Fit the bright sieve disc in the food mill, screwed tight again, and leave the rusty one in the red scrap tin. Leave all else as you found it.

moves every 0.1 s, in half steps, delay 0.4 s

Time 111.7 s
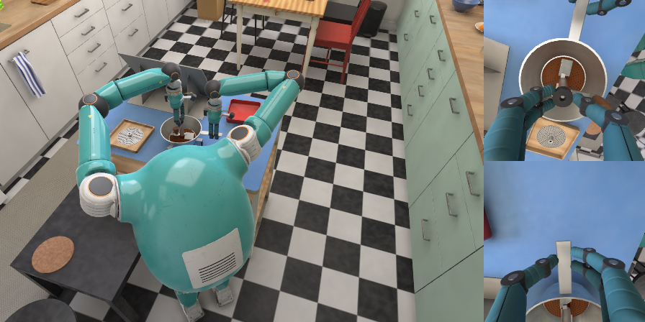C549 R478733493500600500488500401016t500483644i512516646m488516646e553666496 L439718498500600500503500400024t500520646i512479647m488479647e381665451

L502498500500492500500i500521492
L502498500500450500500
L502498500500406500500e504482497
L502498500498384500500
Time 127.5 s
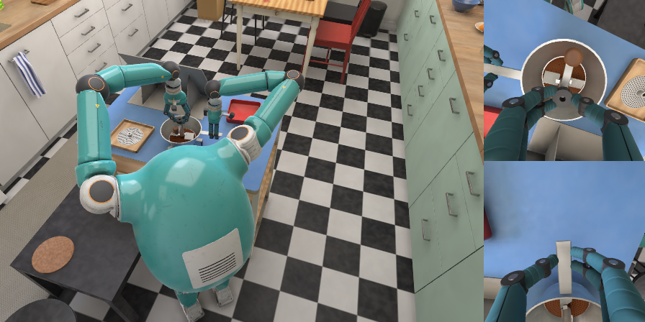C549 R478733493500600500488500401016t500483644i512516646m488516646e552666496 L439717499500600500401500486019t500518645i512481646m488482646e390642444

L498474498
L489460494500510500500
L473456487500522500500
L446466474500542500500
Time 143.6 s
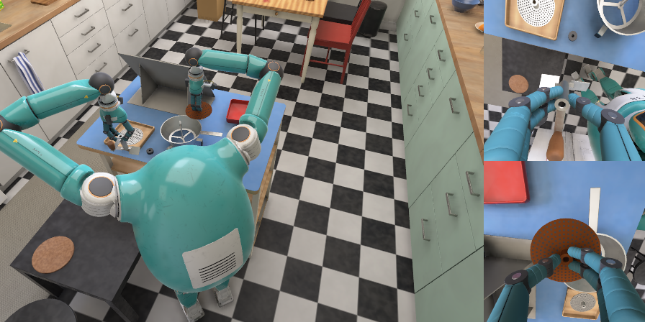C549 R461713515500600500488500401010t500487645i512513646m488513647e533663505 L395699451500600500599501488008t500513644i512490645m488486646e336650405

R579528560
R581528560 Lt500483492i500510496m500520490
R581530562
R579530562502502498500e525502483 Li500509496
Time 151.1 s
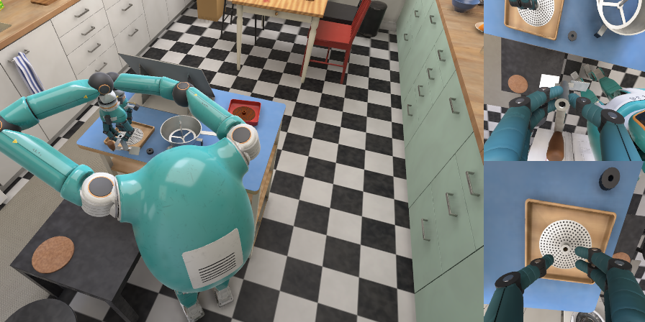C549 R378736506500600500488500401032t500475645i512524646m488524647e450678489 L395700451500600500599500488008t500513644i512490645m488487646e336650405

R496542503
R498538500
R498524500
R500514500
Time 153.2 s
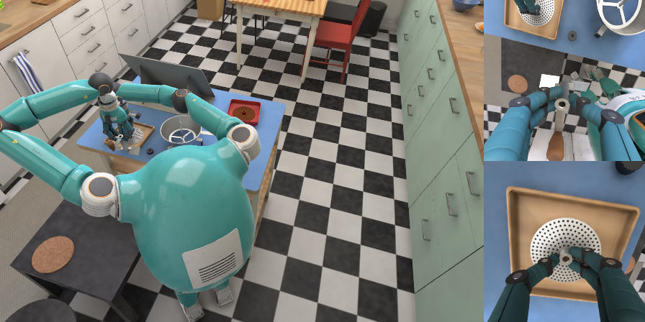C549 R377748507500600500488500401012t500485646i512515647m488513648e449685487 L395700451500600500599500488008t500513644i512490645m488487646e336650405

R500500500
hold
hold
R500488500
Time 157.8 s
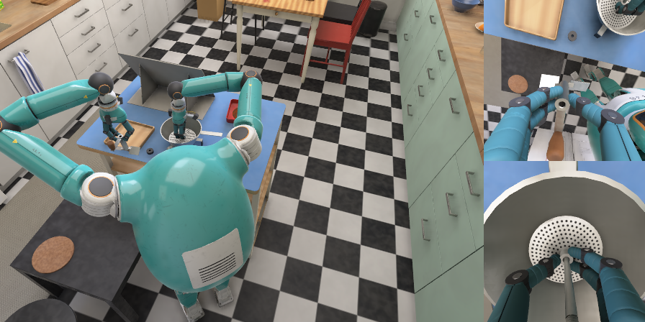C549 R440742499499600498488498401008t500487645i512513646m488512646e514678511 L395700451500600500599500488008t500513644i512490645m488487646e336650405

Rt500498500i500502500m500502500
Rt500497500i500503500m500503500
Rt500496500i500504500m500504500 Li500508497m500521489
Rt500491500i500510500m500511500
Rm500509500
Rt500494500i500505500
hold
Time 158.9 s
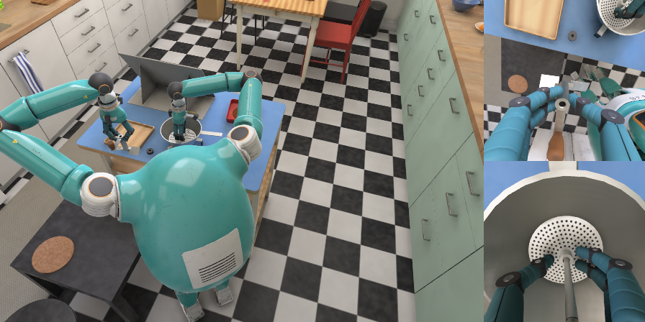C549 R440742499499600498488498401031t500476645i512524646m488524646e514678511 L395700451500600500599500488008t500513644i512490645m488487646e336650405

R502434500 L502500502
R500424500e501456494 L508500509
R500422500 L518498521
R500428500 L536498540498498502500
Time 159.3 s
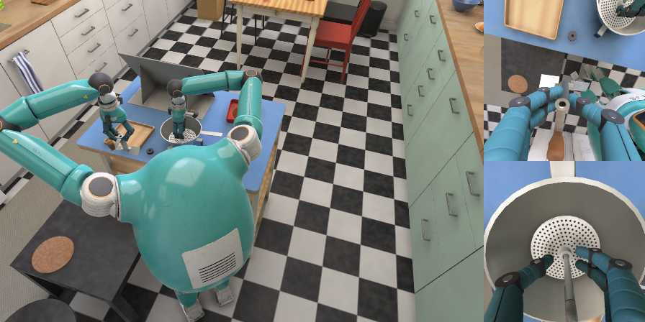C549 R440738499499600498488498401032t500475645i512524646m488524646e514677511 L395700451500600500599500488008t500513644i512490645m488487646e336650405

R502438500 L552500557
R512450500 L562498568498498502500
R526464497t500498500i500502500m500502500 L562496570498496502500
R553484492502500498500 L564498569498496502500e566490569
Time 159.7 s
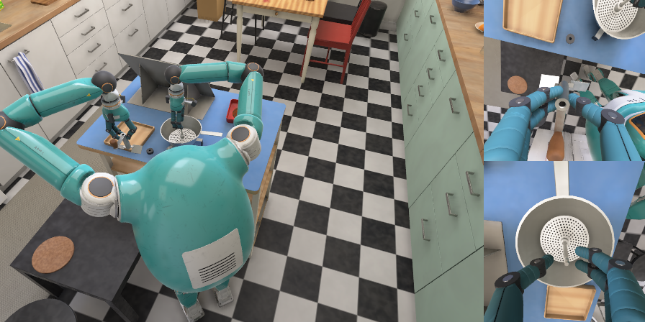C549 R440722499498600498488498401032t500475645i512524646m488524646e515669510 L398699454500600500599500488008t500513644i512490645m488487646e337650408

R580500491504500497500 L564498571500496502500e571490564
R597512488 L564496571500496502500e575496561
R603520487502500500500 L564498569500496502500e576502557
R604522488 L564498569500496502500e581502552
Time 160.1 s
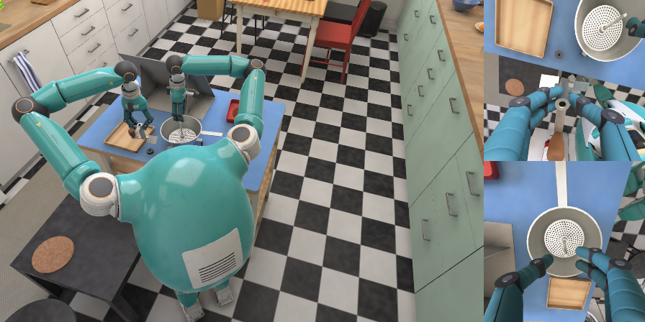C549 R444712499499600498488498401034t500474645i512525646m488525647e517664509 L411699468498600498600502490008t500513644i512490645m488487646e349649424

R594520490 L562498570e586502547
R571516491 L560498568500498502500
R546510493 L555498563500496502500
R520506498 L541500547
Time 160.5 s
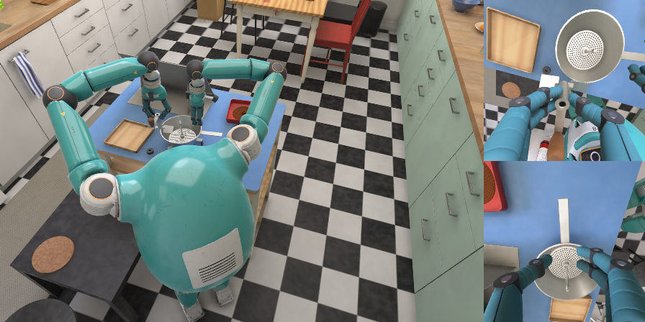C549 R465715496499600501488500401036t500473645i512526646m488526647e536663504 L425699483497600497600503493008t500513644i512490645m488487646e365648438

L526498532
L511498514
R500498498 L503498504500500500500
hold
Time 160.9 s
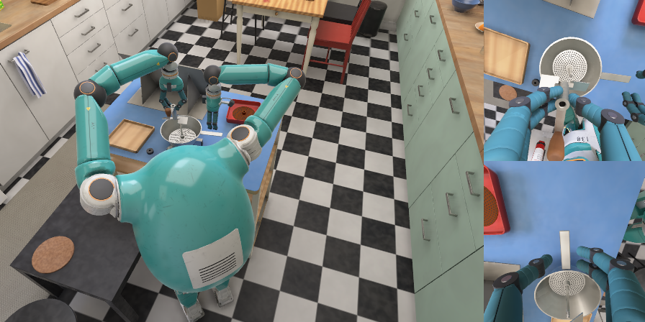C549 R478718494499600500488500401036t500473645i512526646m488526647e552662495 L438699497495600496600504496008t500513644i512490645m488487646e385649446

hold
R500508500 L500504498
R500516500 L500508498502500500500
R500528498 L499514496502500498500
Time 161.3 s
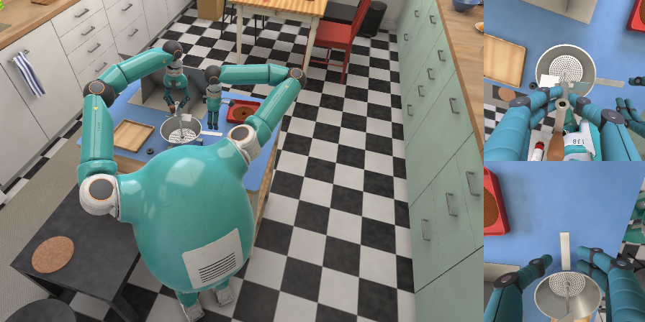C549 R478718494500600500488500401036t500473645i512526646m488526647e553662494 L440699500495600496600505496008t500513644i512490645m488487646e391650448

R500536498 L501520494
R500542498 L499524496
R502544498 L500524498
R502540498 L500524498
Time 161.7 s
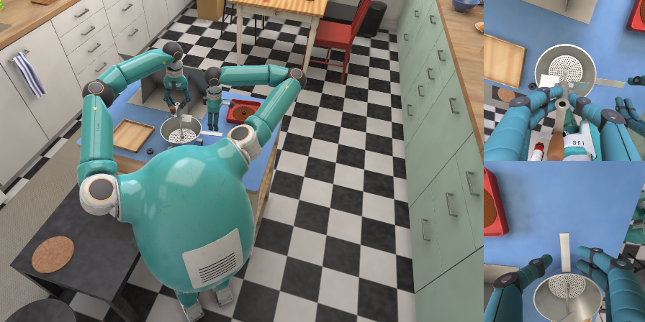C549 R478720494500600500488500401036t500473645i512526646m488526647e553663494 L440700499496600497600504496008t500513644i512490645m488487646e390650448

R500532500 L500528500
R498522500 L500540500
R500512500t500504500i500497500m500496500 L502552500
Rt500511500i500489500m500488500 L502558500
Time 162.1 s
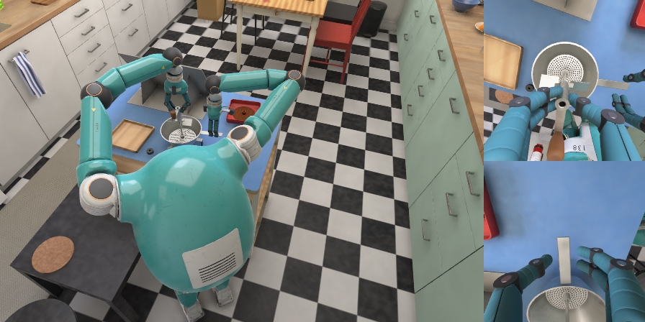C549 R478729493500600500488500401036t500473645i512526646m488526647e553666495 L440705499496600497600504496008t500513644i512490645m488487646e388652449

Ri500489500m500489500 L500558498
R500500500t500503499i500498499m500497499 L500552498
Rt500506497i500496498m500496498 L500540500
Rt500512495i500493497m500492496 L500526500
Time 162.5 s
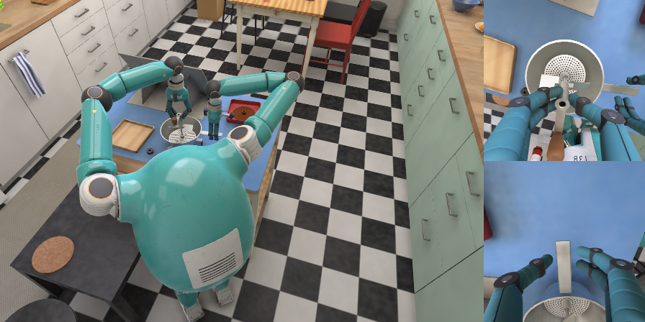C549 R478733493500600500488500401032t500475645i512525646m488524647e553668496 L440715499496600497600504496008t500513644i512490645m488487646e387657450

Ri500492498m500491497 L500512500
Rt500512496i500492498m500491497
hold
hold
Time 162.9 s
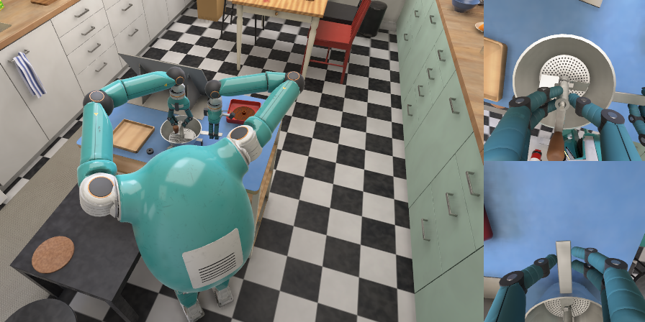C549 R478733493500600500488500401019t500481645i512518645m488517646e553668496 L440725499496600497600504496008t500513644i512490645m488487646e385662451

Ri500492497 L500502498t500491496i500504498m500511495
Lt500501500i500501500m500501500
Lt500502500i500499500m500499500
Lt500502500i500497500m500498500
Lt500503500i500496500m500497500
Lt500508500i500489501m500492500
Lt500509501i500487501m500491500
Lt500506500m500494500
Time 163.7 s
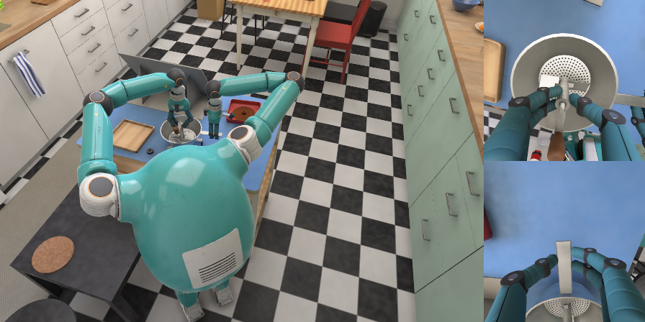C549 R478733493500600500488500401017t500482645i512517645m488517646e553668496 L440726499496600497600504496011t500515645i512489646m488485646e385663451

Lt500502500i500496500
Lt500501500
L500494502
L500482502
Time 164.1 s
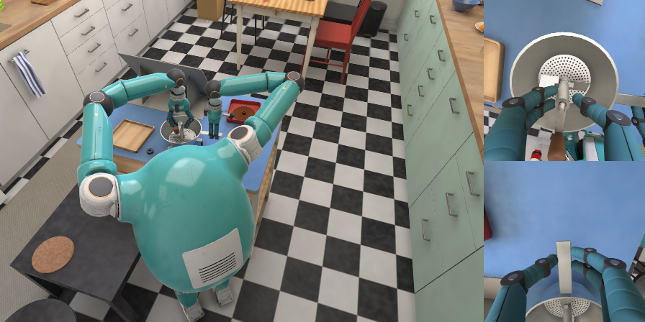C549 R478733493500600500488500401017t500482645i512517645m488517646e553668496 L440726499496600497600504496026t500522645i512480646m488479646e385663451

L500466500
L500450500
L500442500
L500444500
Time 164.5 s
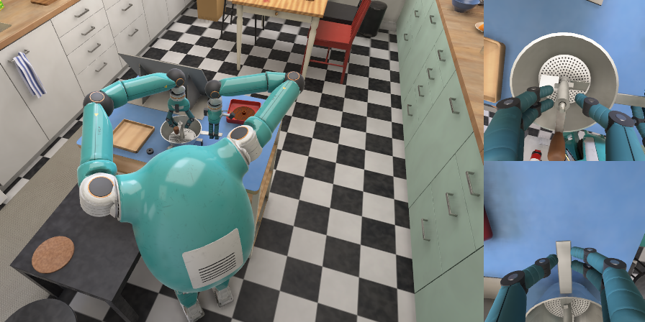C549 R478733493500600500488500401017t500482645i512517645m488517646e553668496 L440726499496600497600504496032t500525645i512475646m488476646e385663451

L489452496500492500500
L473464487502478500500
L451476477504458499500t500504500i500496500m500496500e448470473
L429488467504436499500
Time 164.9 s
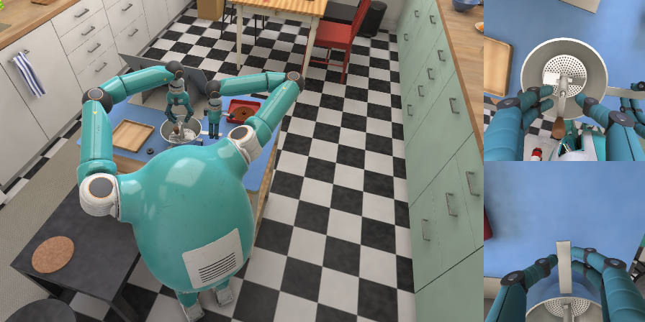C549 R478733493500600500488500401017t500482645i512517645m488517646e553668496 L440716499496600497600503496032t500525645i512475646m488476646e386659450

L413498458502424498500i500497500
L408504456502420498500
L413518460502418498500
L424536462500416498500
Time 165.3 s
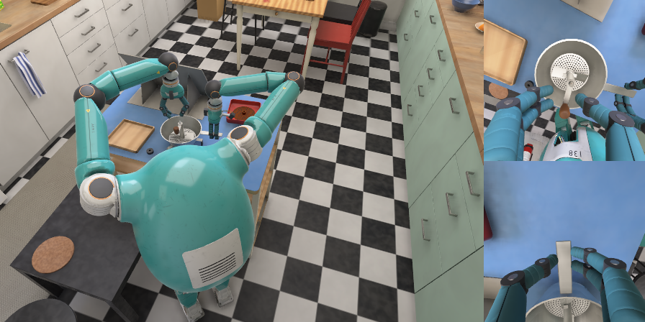C549 R478733493500600500488500401017t500482645i512517645m488517646e553668496 L435708496497600499599503513033t500526645i512475646m488475646e380653447

L437558469498416500500
L455578478498416500500e467512478
Ri500491497m500492498 L473590487498418500500
L486592492500422500500
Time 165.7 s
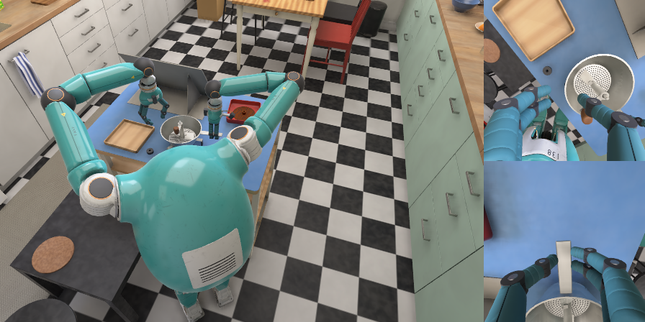C549 R478733493500600500488500401017t500482645i512517645m488517646e553668496 L416709488500600500576500565040t500529645i512472646m488472646e361650436

L495580497500434500500
L500556500500454500500
L502532500500474500500
hold
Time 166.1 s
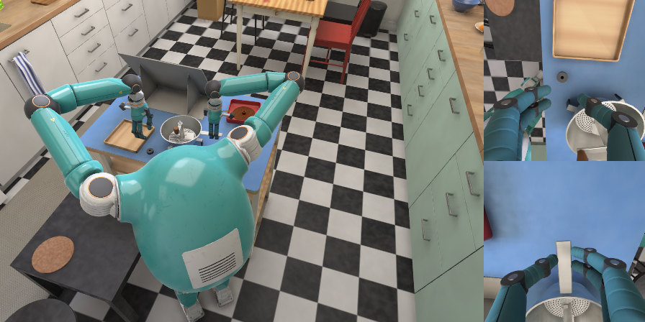C549 R478733493500600500488500401017t500482645i512517645m488517646e553668496 L405725483500600500523500597040t500529645i512472646m488472646e353653431

L500502500500498500500
hold
hold
L500506500t500498500i500501500m500501500
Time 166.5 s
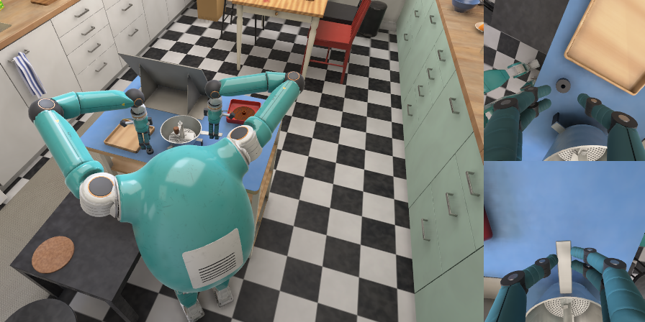C549 R478733493500600500488500401017t500482645i512517645m488517646e553668496 L405738483500600500487500599040t500529645i512472646m488472646e353657433

L500516500t500494499i500505499m500505499
L500530498t500498500i500502500m500502500
L498538498t500501500i500500501m500499500
L498540498t500503501i500498501m500498501
L500534500i500499500
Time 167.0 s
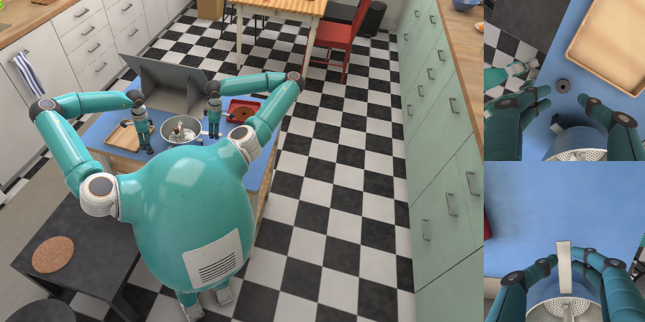C549 R478733493500600500488500401017t500482645i512517645m488517646e553668496 L405738483500600500486500599039t500529645i512472646m488472646e353658433

L500524500
L500512500
L500506500
hold
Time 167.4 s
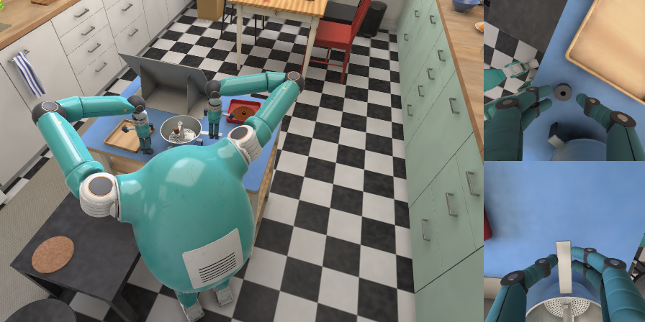C549 R478733493500600500488500401017t500482645i512517645m488517646e553668496 L404746483500600500486500599037t500527645i512473647m488474646e353662434

hold
Lt500496500i500504500m500505500
Lt500495500i500505500m500506500
Lt500495500m500506500
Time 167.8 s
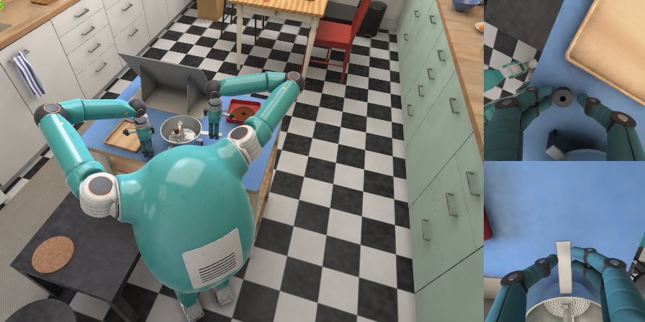C549 R478733493500600500488500401017t500482645i512517645m488517646e553668496 L404749483500600500486500599038t500528646i512473646m488473647e353664435

Lt500495500i500505500m500506500
Lt500495500i500505500m500506500
Lt500495500i500505500m500506500
Ri500490496 Lt500500499i500502500m500501500
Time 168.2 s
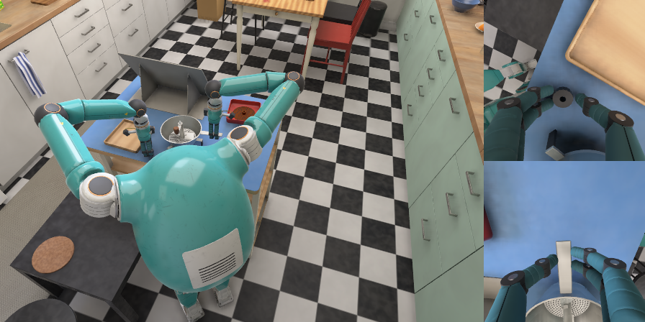C549 R478733493500600500488500401017t500482645i512517645m488517646e553668496 L404749483500600500486500599030t500524646i512477646m488477647e353664435

Lt500493498i500504499m500505498
Lt500487495i500508497m500510496
Lt500482493i500512495m500513494
Lm500513495
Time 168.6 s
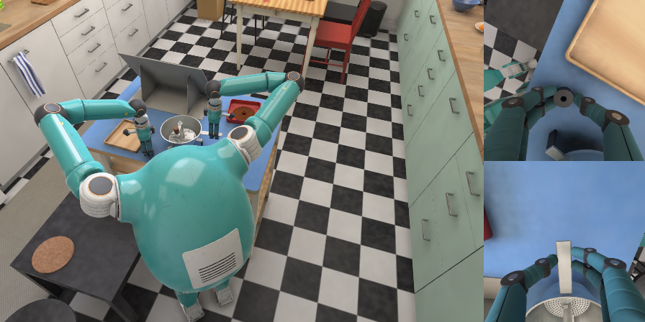C549 R478733493500600500488500401017t500482645i512517645m488517646e553668496 L405749483500600500486500599023t500521646i512480647m488481648e353664435

Li500512496m500513495
hold
hold
hold
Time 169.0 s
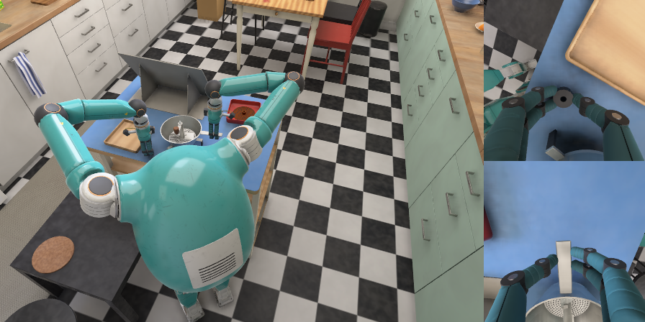C549 R478733493500600500488500401017t500482645i512517645m488517646e553668496 L404749483500600500486500599020t500519645i512482646m488482646e353664435

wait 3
L500488500
L500472500
L500450500
L500434500e502462487
Re498492500 L500424500e503454483
L500420502500498500500
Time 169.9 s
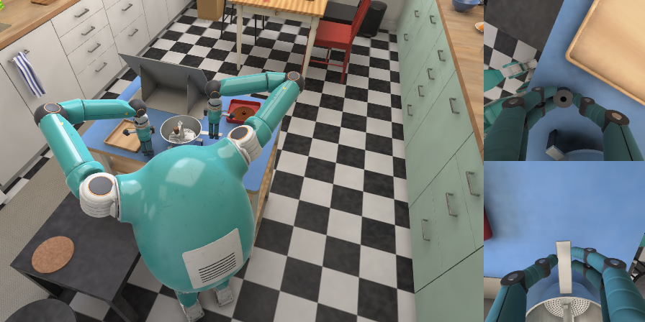C549 R478733493500600500488500401017t500482645i512517645m488517646e553668496 L404749483500600500486500599020t500519645i512482646m488482646e353663435

L501418504500494500500
L505420505498488500500
R500500500 L516424509498468500500
L527430513498446500500
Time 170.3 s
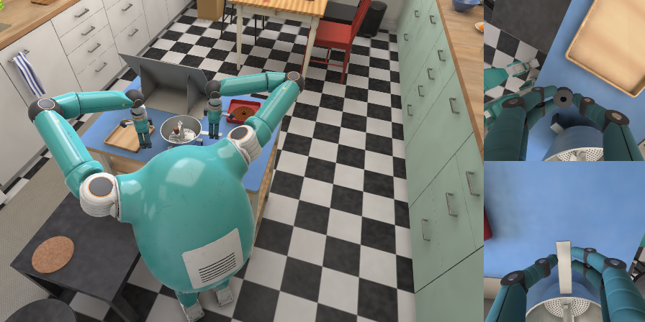C549 R478733493500600500488500401017t500482645i512517645m488517646e553668496 L405736483500600500486500599020t500519645i512482646m488482646e353656432

L538440519500430502500
L548450526500422502500
L557466530498418500500e563466523
L564482535498416500500
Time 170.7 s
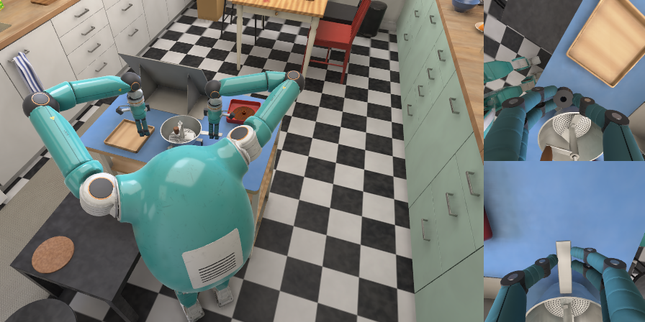C549 R478733493500600500488500401017t500482645i512517645m488517646e553667496 L406718484500600500474500597020t500519645i512482646m488482646e355648430

L568492536500416500500
L570500536500418500500
L568498536500420500500
L561500533500426500500
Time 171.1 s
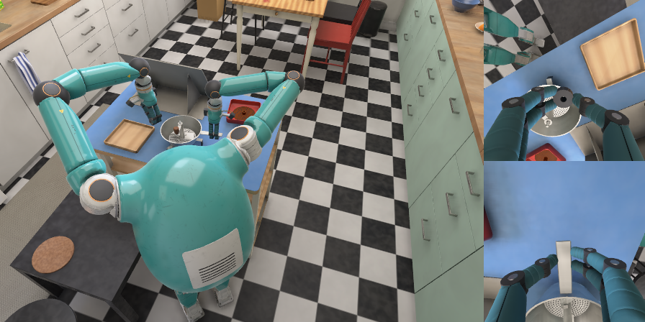C549 R478733493500600500488500401017t500482645i512517645m488517646e553667496 L416707488500600500427500568020t500519645i512482646m488482646e366640433

L547500524502444500500
L529500515502464500500
L514498508500482500500
hold
